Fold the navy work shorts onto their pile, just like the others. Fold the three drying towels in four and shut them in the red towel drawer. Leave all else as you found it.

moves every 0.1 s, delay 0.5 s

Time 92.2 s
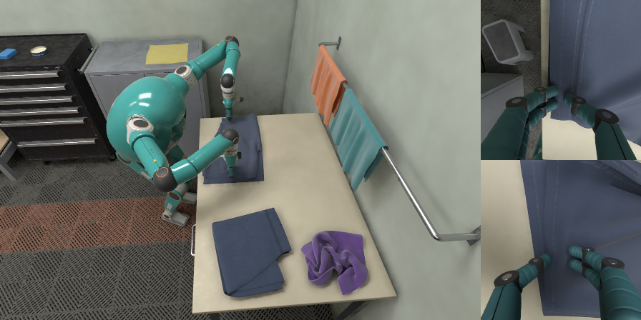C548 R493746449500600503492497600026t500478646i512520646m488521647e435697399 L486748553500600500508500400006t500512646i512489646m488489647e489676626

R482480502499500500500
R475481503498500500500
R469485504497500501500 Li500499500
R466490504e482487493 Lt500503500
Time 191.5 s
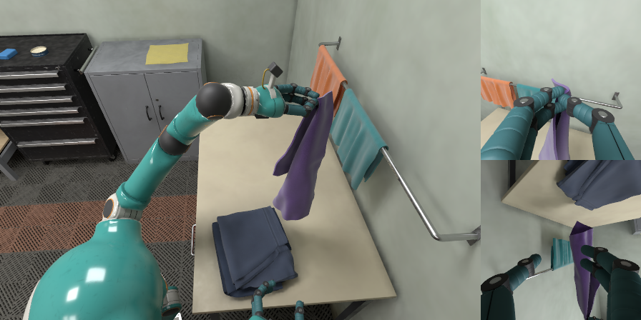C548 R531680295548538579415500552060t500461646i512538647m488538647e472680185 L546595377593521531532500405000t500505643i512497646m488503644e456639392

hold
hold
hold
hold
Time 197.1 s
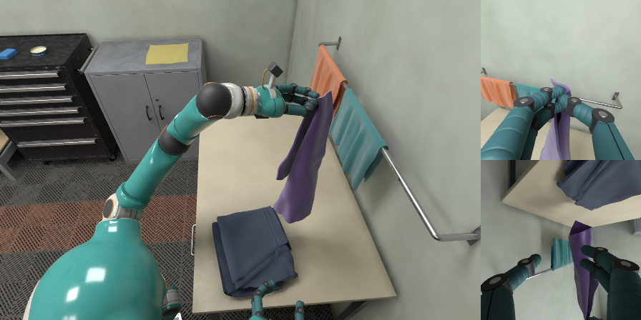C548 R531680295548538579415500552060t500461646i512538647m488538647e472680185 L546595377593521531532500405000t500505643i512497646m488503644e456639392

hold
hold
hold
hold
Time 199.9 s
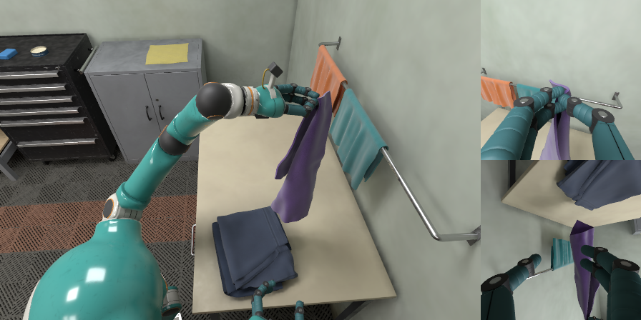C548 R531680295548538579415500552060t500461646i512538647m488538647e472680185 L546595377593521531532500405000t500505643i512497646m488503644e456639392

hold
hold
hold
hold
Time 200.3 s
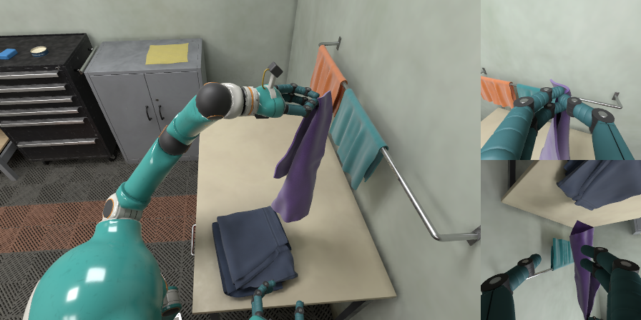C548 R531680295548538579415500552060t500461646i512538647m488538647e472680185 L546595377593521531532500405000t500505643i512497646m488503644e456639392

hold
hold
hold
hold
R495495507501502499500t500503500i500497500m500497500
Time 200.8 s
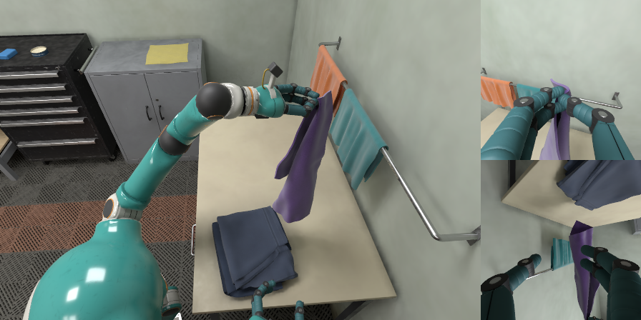C548 R531680295548538579415500552060t500461646i512538647m488538647e472680185 L546595377593521531532500405000t500505643i512497646m488503644e456639392

R489490515502504498500t500505500i500495500m500495500
R485485523502507497500t500505500i500495500m500495500
R482482529503509496500i500498500m500497500
R482480532504510495500t500509499i500493499m500493499
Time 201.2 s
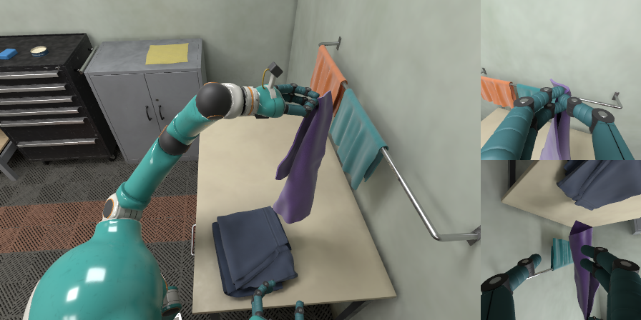C548 R531680295548538579415500552060t500461646i512538647m488538647e472680185 L546595377593521531532500405000t500505643i512497646m488503644e456639392

R484480532505510495500t500503499i500497499m500497499
R486481533505510495500t500499500i500499500m500500499
R487481533505510495500m500502500
R489482534505510496500
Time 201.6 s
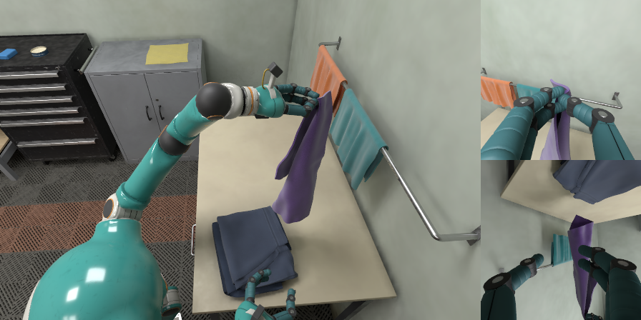C548 R525674304557533575420502560051t500466646i512534647m488533647e481677190 L546595377593521532532500405000t500505643i512497646m488503644e456639392

R491482534505510496500
R493483534504510495500
R494484534504509495500
R496485535504508496500
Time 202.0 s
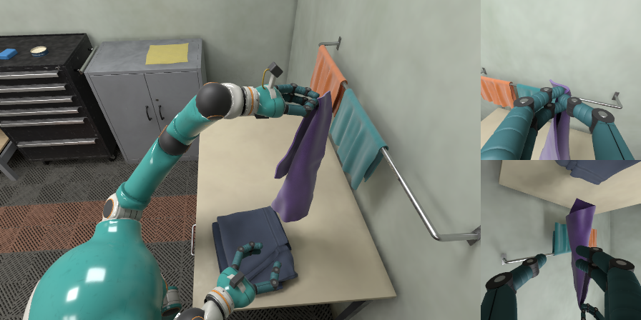C548 R519665318570523568430503571046t500468645i512531646m488531646e500668209 L546595377593521532532500405000t500505643i512497646m488503644e456639392

R499485535503508496500
R500486536502507496500
R501486536503506497500
R502488534503505497500
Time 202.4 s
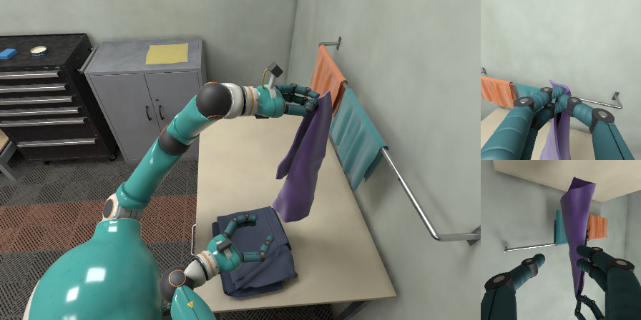C548 R516657335581513558441501581048t500467645i512531647m488531646e509658236 L546595377593521532532500405000t500505643i512497646m488503644e456639392

R502489531502505497500e491491534
R503492524502504498500
R502494517 L499499499
R502497509501501499500
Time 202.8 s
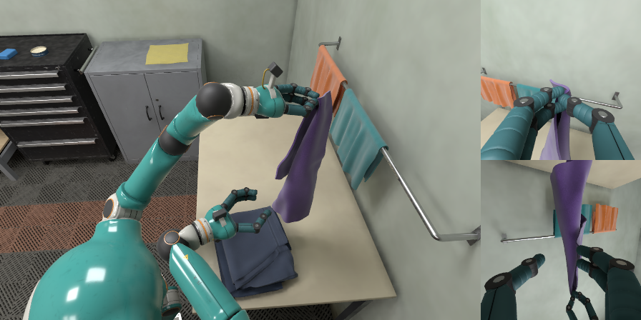C548 R516651348586508550449501586048t500467645i512531647m488531646e509652258 L546595377593521532532500405000t500505643i512497646m488503644e456639392

hold
hold
hold
hold
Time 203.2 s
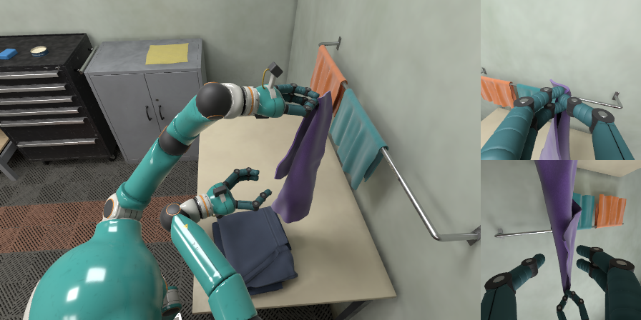C548 R517647359589504545455500589048t500467645i512531647m488531646e506650270 L545595377593521532532500405000t500505643i512497646m488503644e455639392

hold
hold
hold
hold
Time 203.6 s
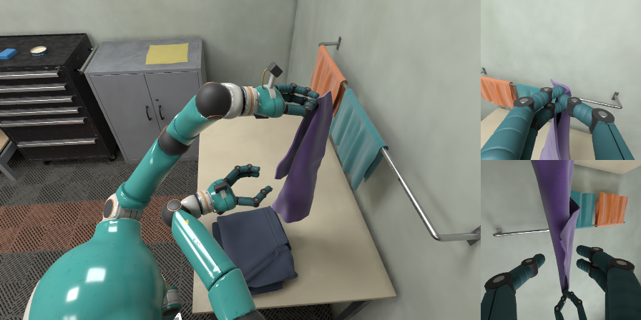C548 R518647360589503545455500589048t500467645i512531647m488531646e506649271 L545595377593521531532500405000t500505643i512497646m488503644e455639392

hold
hold
hold
hold
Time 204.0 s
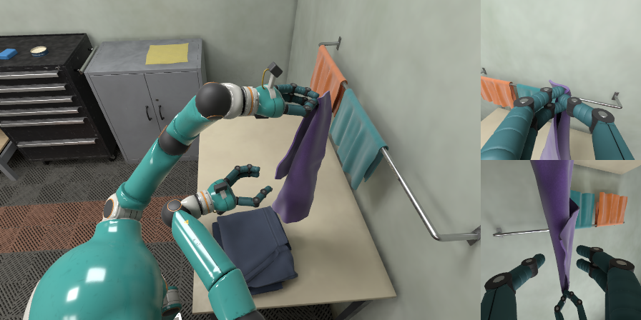C548 R518647359589503545455500589048t500467645i512531647m488531646e506650271 L545595377593521531532500405000t500505643i512497646m488503644e455639392

hold
R505501503t500503500i500497500m500497500
R511501506t500505500i500495500m500496500
R517501510t500505500i500495500m500496500
R520500512t500505500i500495500m500496500
R520501512t500505500i500495500m500496500
R518501511t500505500i500495500m500496500
R514501509t500505500i500495500m500496500
R510500506t500505500i500495500m500496500e500500500
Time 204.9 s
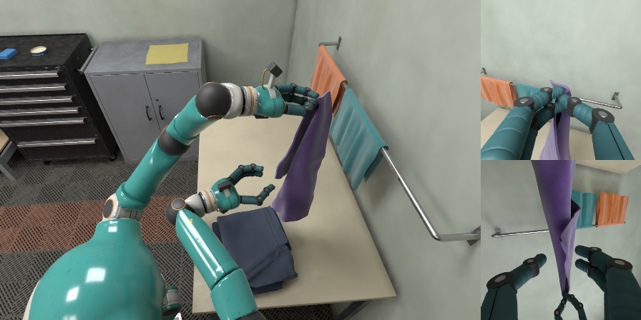C548 R522647362589503545455500589040t500471645i512528647m488528646e507651271 L545595377593521531532500405000t500505643i512497646m488503644e455639392

R505500503t500505500i500495500m500496500
Rt500505500i500495500m500496500
R500500500t500505500i500495500m500496500
Rt500505500i500495500m500496500
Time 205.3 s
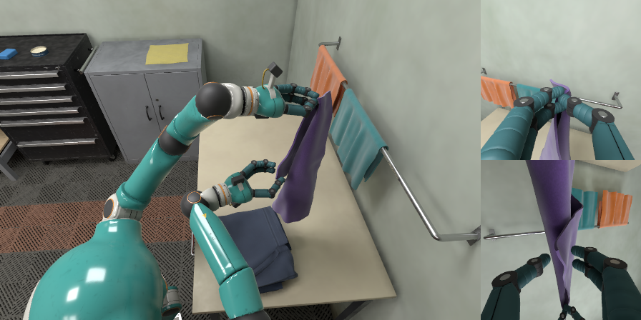C548 R530647367589503545455500589029t500477645i512522647m488524646e509654273 L545595377593521532532500405000t500505643i512497646m488503644e455639392

Rt500505500i500495500m500496500
Rt500505500i500495500m500496500
Rt500505500i500495500m500496500
Rt500505500i500495500m500496500
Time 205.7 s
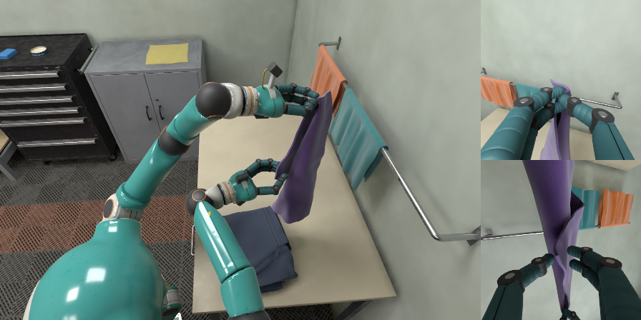C548 R531647367589503545455500589018t500483645i512516647m488519646e508653273 L545595377593521531532500405000t500505643i512497646m488503644e455639392

Rt500505500i500495500m500496500
Rt500505500i500495500m500496500
Rt500506499i500494499m500495500
Rt500502499i500492499m500495500
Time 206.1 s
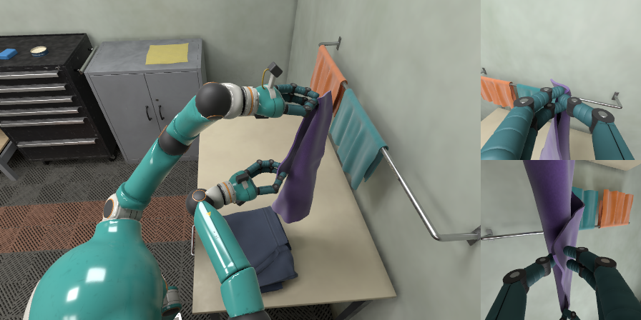C548 R531648367589503545455500589007t500489645i512510647m488515646e508653273 L545595377593521531532500405000t500505643i512497646m488503644e455639392

Ri500496499m500494500
Rm500493499
Ri500498498m500492499
Rm500492499
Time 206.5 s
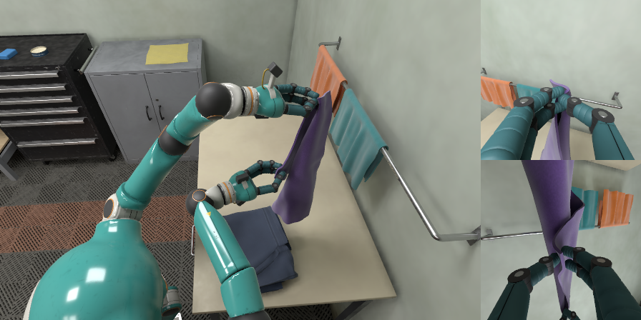C548 R531648367589503545455500589002t500491647i512508648m488512647e508653273 L545595377593521531532500405000t500505643i512497646m488503644e455639392

Rm500492499
Rt500509496i500492497m500493496
Rt500518492i500485494m500487493
Rt500526486i500479490m500481489
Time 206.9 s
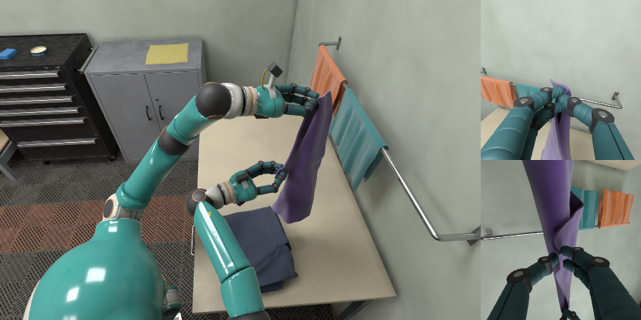C548 R531648367589503545455500589002t500489647i512508648m488509648e508653273 L545595377593521531532500405000t500505643i512497646m488503644e456639392

Rt500527485i500479489m500479489
hold
hold
hold
hold
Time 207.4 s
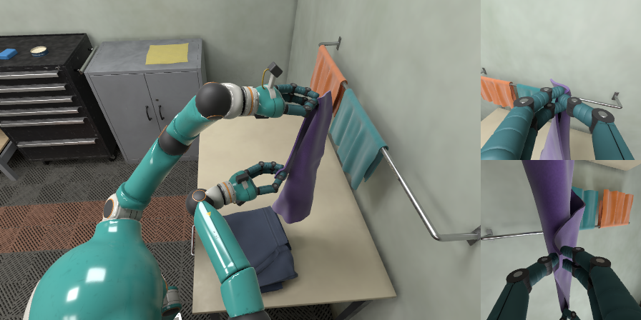C548 R531648367589503545455500589000t500490647i512506647m488507648e508653273 L545595377593521531532500405000t500505643i512497646m488503644e455639392

hold
hold
hold
hold
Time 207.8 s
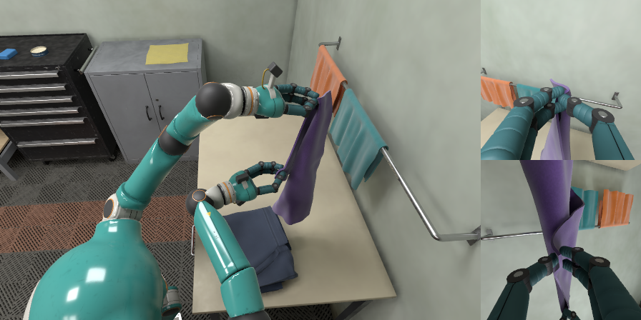C548 R531648367589503545455500589000t500490647i512506647m488507648e508653273 L545595377593521531532500405000t500505643i512497646m488503644e455639392

R500498496496499499500 L498500500500500501500
R499496491492498499500 L496500500499501502500
R499493486489497498500e502499484 L493500499499501504500e502500497
R500491483487496498500e505502483 L491500500499501505500e502499495
R501492482485496498500e503501481 L492501500499501506500
R501491482485496497500e502500482 L491501501498501505500
R500490482485496497500e502501483 L489501500498501505500
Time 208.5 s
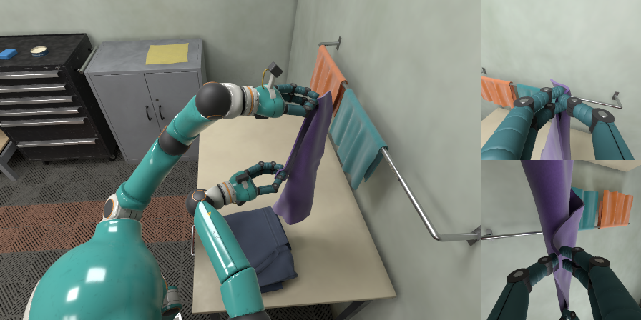C548 R531647366589504546454504589000t500490647i512506647m488507648e508652271 L545595377592522531532500405000t500505643i512497646m488503644e455639392

R501490482485496497500e500499483 L489501501499501506500
R502490481485496497500e498497482 L490502501499501506500
R501489480485496497500e499499483 L490502502498500505500
R501489480485496498500e500501486 L489504503498500505500
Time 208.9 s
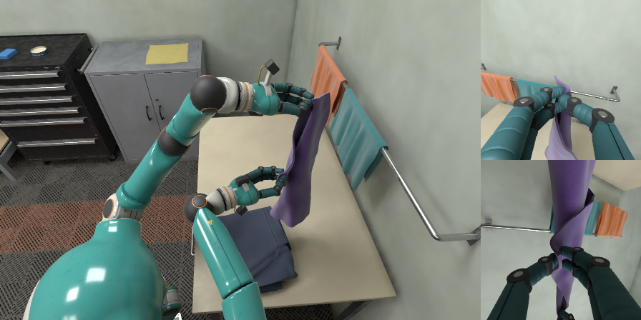C548 R531643358586512549449525583000t500490646i512506647m488507648e510653263 L541596377591530529530500405000t500505643i512497646m488503644e455638390

R502489481485496498500e499500487 L489505503499501506500
R503489481485496497500e496496486 L488506502499501506500
R502489481485496497500 L489506501498501505500
R502488482485496497500 L489507501498501505500
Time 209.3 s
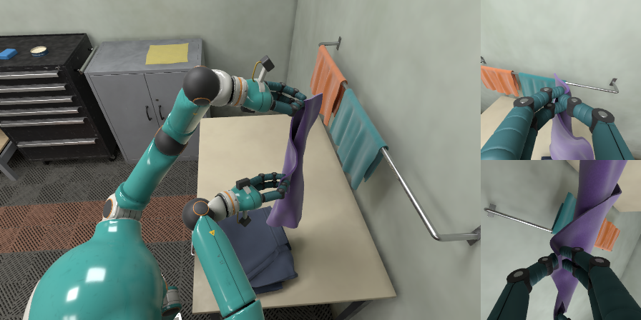C548 R531640351584518551447542573000t500490646i512506647m488507648e510652255 L537596377589537527529501404000t500505643i512497646m488503644e453636389

R502487483485496497500e497497494 L490509501498501506500
R502487485485496497500e499499499 L490510500499501506500
R502487485485496498500e497496500 L489511499499501506500
R501486486485496498500 L489511498498500506500
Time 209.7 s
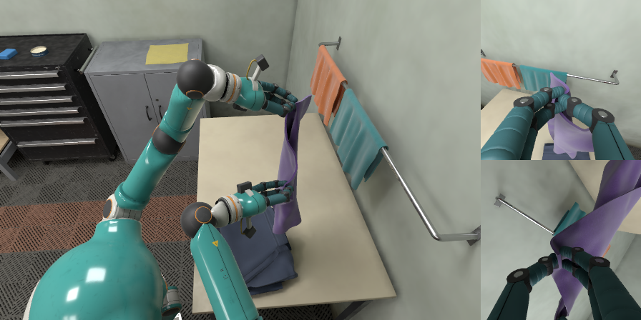C548 R532635343582527551444559558000t500490646i512506647m488507648e508651249 L532599378586545526528501404000t500505643i512497646m488503644e452636390

R501486486485496497500 L489511496498500505500
R502488486485496497500 L489512495498501506500
R502488487485496497500 L490513496498501506500
R501489488485496497500 L491512496499501506500
